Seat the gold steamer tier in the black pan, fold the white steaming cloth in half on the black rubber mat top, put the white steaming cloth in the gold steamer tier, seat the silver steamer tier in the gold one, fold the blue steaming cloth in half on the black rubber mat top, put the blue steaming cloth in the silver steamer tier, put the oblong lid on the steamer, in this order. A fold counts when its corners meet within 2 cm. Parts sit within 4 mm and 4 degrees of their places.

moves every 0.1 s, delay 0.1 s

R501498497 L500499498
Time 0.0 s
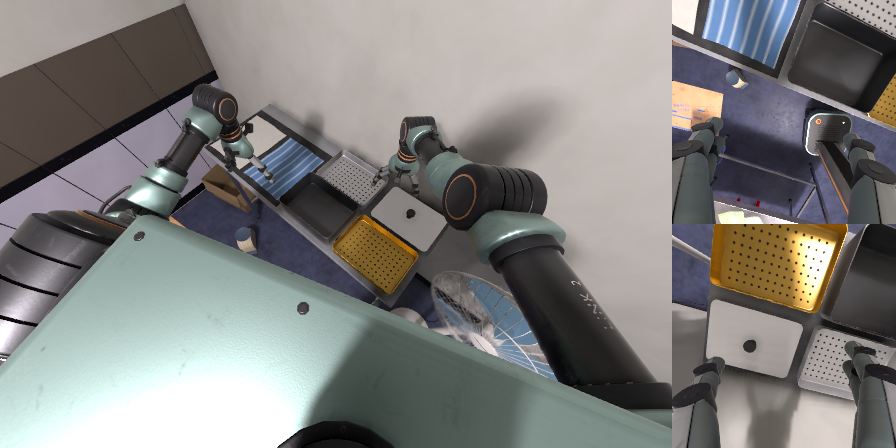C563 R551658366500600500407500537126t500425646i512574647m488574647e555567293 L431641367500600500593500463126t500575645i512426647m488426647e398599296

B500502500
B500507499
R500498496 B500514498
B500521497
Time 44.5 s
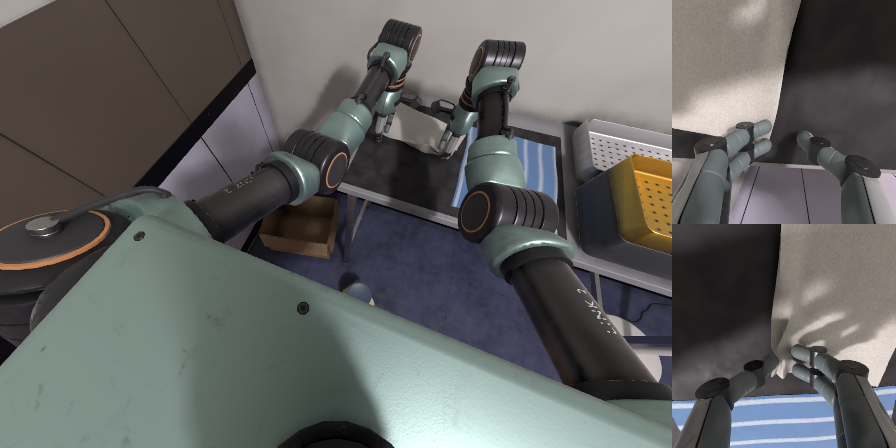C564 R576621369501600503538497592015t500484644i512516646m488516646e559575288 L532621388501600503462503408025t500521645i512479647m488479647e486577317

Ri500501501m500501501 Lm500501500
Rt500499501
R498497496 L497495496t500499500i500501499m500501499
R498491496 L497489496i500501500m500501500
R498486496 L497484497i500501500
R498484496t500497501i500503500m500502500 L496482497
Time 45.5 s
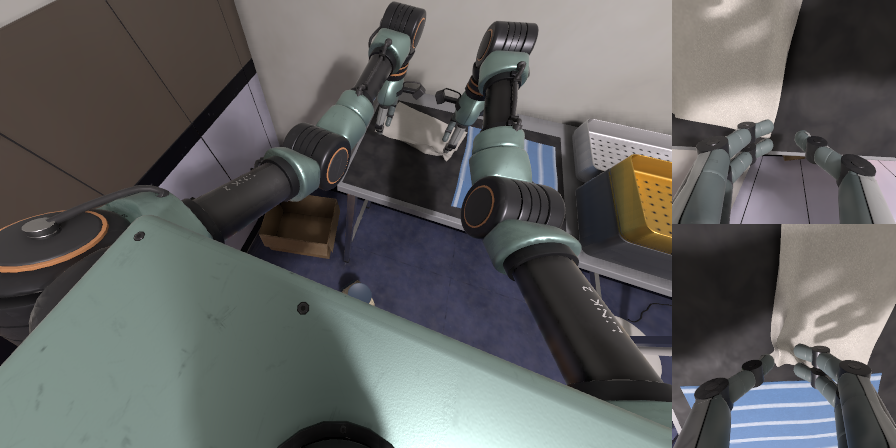C564 R576614369501600503538497592022t500480646i512519647m488519647e559572289 L532614388501600503462503408023t500520645i512481647m488481647e486574318

hold
R499500497502500499500 L498499498502501498500
R502500501504501497500 L501499502505502497500
R505501506507503495500 L505500508509503495500
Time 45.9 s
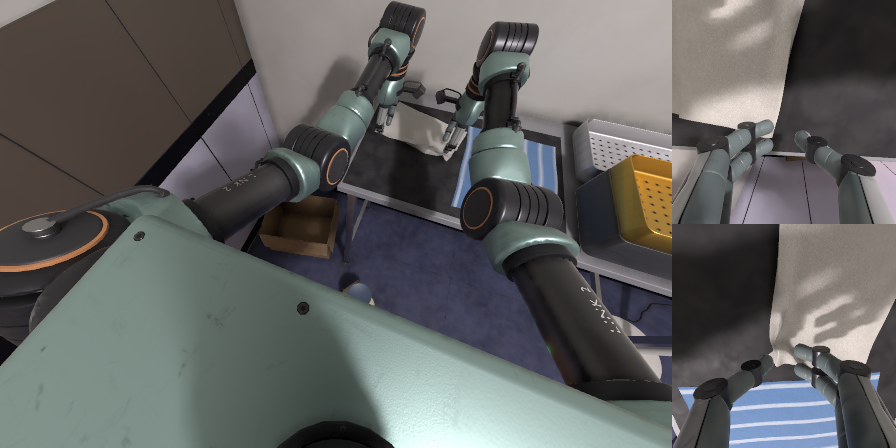C564 R577614370503600506539494592022t500480646i512519647m488519647e559574289 L532614389503600507460507408023t500520645i512481647m488481647e486575318

R508501511510504494500 L508501514513504493500
R510502514512505494500 L510501517515505492500
R510502515513506493500 L511501518516506491500
R510502514513505492500 L511501518516506491500
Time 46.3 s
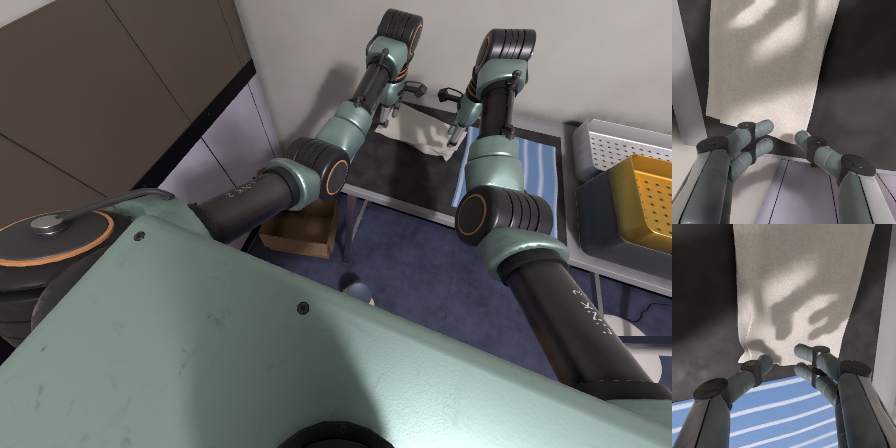C564 R582615378513597522545475586022t500480646i512519647m488519647e558578287 L538614398516595527456531416023t500520645i512481647m488481647e486581315

R510502514512505493500 L510502518515506491500
R510502514512505493500 L510502517515505491500
R508504513511505494500 L509503515514504492500
R505507508508503496500 L506506510510504495500
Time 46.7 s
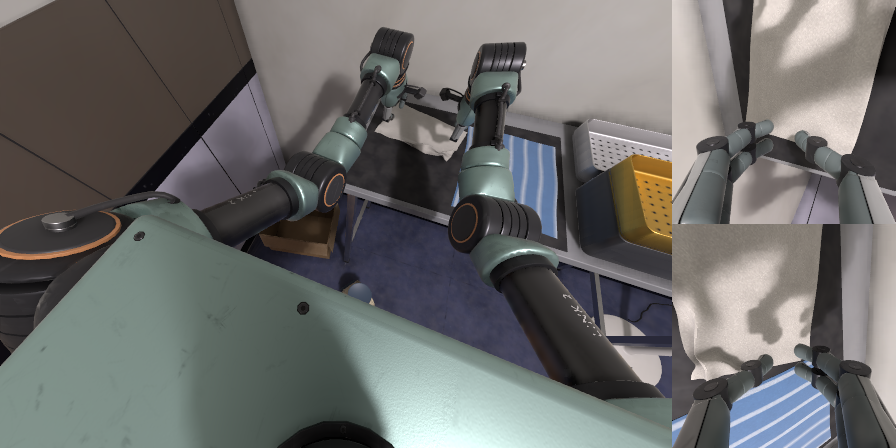C564 R587616385524590537548456576023t500480646i512519647m488519647e556581286 L544615407529584545455554429023t500520645i512481647m488481647e484587312

R502510502504501497500 L501510504505502497500
R499511499 L498511500
R497508498 L497509498
R498504498 L497506498
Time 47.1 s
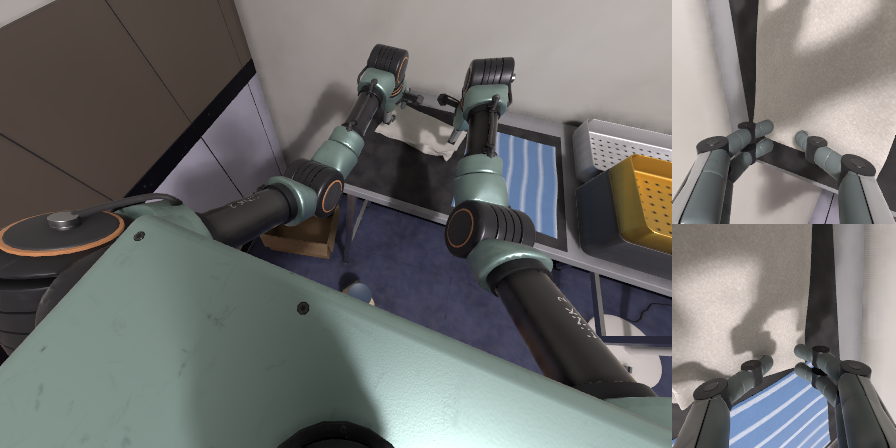C564 R589620387526588539548453574022t500480646i512519647m488519647e556583285 L545619408532582548455558432023t500520645i512481647m488481647e483589312

R498502497
hold
L498500498
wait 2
L498501498
L498502498
